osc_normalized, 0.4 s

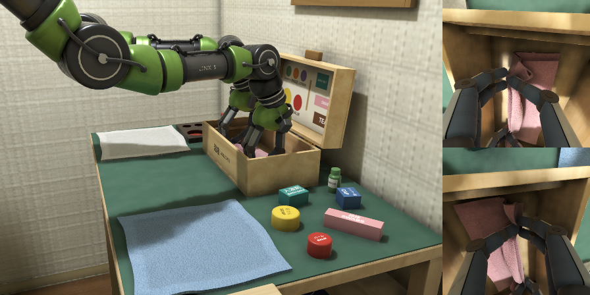R 674 -81 41, -24 0 -97, -97 -1 24, 0, tips 0 -5 141, 12 9 145, -12 10 146. L 681 84 42, -24 0 -97, 97 0 -24, 0, tips 0 -5 140, 12 -22 145, -12 -21 145. Base. Camera 299 -868 397, 32 89 -34, 94 -34 0

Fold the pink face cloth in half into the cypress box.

[-0.020, 0.001, 0.029, 0.000, 0.000, 0.000, 0.88, 0.000, -0.210, 0.097, 0.000, 0.189, 0.070, 0.000, 0.188, 0.069, -0.020, 0.001, 0.025, 0.000, 0.000, 0.000, 0.85, 0.000, 0.260, 0.115, 0.000, -0.131, 0.059, 0.000, -0.133, 0.053, 0.000, 0.000, 0.000]
